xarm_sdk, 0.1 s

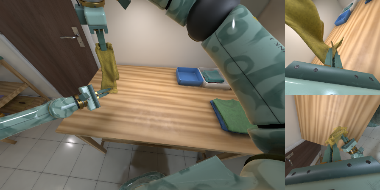R 571 9 363, 24 7 -97, -97 -3 -24, 5. L 560 46 145, 46 -85 -25, -59 -9 -80, 4. Base. Head -17 49. Camera 176 -22 508, 63 -20 -75, -29 -96 0
right.set_servo_cartesian([571.0, 8.5, 363.2, -166.0, 3.2, -87.3])
right.set_gripper_position(41)
left.set_servo_cartesian([560.1, 45.5, 145.2, -107.3, -33.1, -141.8])
left.set_gripper_position(29)
base.move(0.0, 0.0, 0.0)
head.move(-17.2, 48.7)

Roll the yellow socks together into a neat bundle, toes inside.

right.set_servo_cartesian([572.4, 10.9, 358.5, -164.3, 4.7, -81.7])
right.set_gripper_position(0)
left.set_servo_cartesian([560.7, 45.6, 145.6, -117.4, -57.2, -127.8])
left.set_gripper_position(0)
head.move(-17.3, 48.7)
